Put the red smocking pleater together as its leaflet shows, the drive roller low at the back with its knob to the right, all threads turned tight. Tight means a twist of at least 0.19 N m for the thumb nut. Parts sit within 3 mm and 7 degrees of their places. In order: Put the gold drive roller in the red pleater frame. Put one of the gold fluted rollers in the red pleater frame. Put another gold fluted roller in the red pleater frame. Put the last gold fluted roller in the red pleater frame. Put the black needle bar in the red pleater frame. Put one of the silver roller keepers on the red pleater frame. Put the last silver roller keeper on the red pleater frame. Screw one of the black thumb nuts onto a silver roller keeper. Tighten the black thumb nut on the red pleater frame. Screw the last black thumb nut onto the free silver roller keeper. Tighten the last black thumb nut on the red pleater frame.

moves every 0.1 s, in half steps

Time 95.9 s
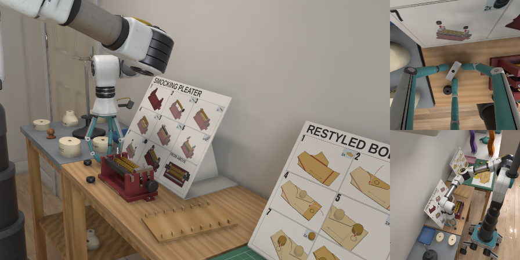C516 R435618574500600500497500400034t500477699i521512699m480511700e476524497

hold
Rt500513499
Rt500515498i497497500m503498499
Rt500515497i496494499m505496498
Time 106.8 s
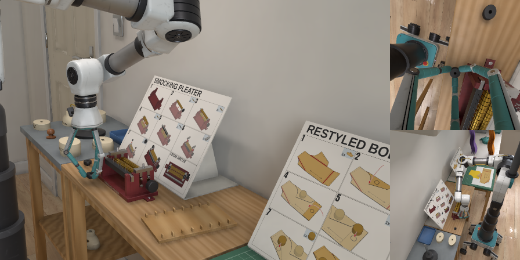C516 R431615537502600504596497529019t500485697i513508698m486508698e492503487

R501424483525472485500
R514418474529462480500
R530416468526456477500
R554418459521446474500
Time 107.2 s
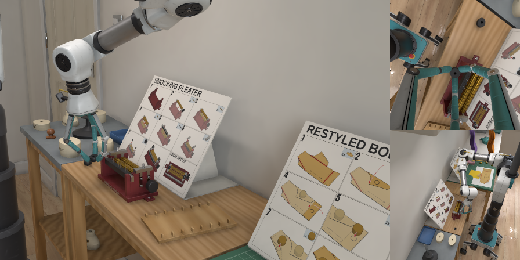C516 R435601533511597523585479549019t500485697i513508698m486508698e496489483

R575424451512438475500e529376432
R594438448499434478500e523360420
R605452449485434484500
R606470456473438492500t500522492m533482484
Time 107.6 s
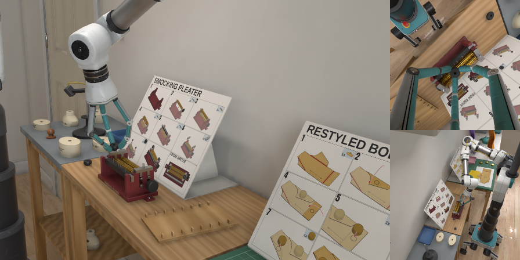C516 R453590524512596526555471579019t500485697i513508698m486508698e501466470

R603484463468444498500
R591500474464452506500e506464443
R579514481465460510500e525528436
R554530487471470511500e530570448
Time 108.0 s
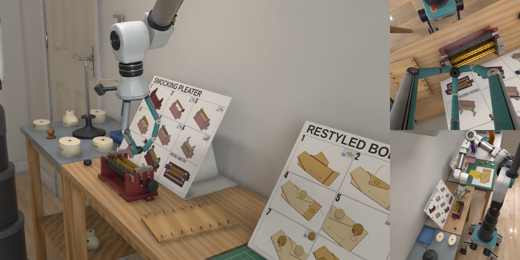C516 R469591518504600508530491595019t500485697i513508698m486509698e501456460

R530536492478478510500e525578470
R509526495487486505500e515554487
R500512500
hold
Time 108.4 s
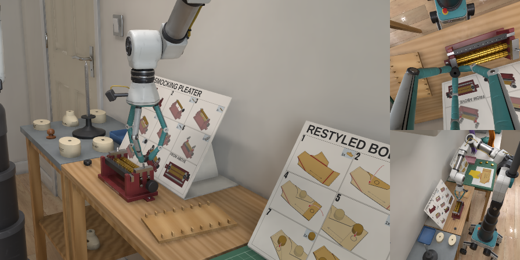C516 R471596516500600500523500597019t500485697i513508698m486509698e504466457

hold
hold
hold
R497500501500502500500e504512486
R497502501e506520483
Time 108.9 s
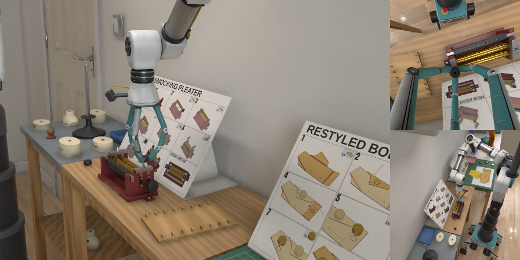C516 R471596517500600500523500597019t500485697i513508698m486509698e504467457

R497504501e507528479
R497502501e507522485
R496504500e505518489
R497502501e502508496
